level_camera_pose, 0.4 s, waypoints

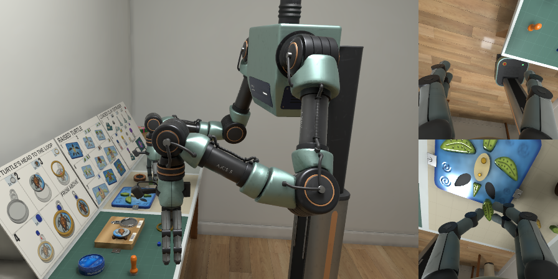R -203 545 1391, 1 100 0, -34 0 94, 13, tips 0 -16 145, 12 15 147, -12 13 146. L -71 428 739, 0 100 0, -14 0 99, 126, tips 0 75 145, 12 -74 147, -12 -74 147. Base. Camera 615, 1 26 97, 100 -4 0
R449636598501600500466500594013t500500500i500500500m500500500 L482607435500600500486500599126t500500500i500500500m500500500 B500500500

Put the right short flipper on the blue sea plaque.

R443644597500600501444499583000t500508497i500492497m500494498
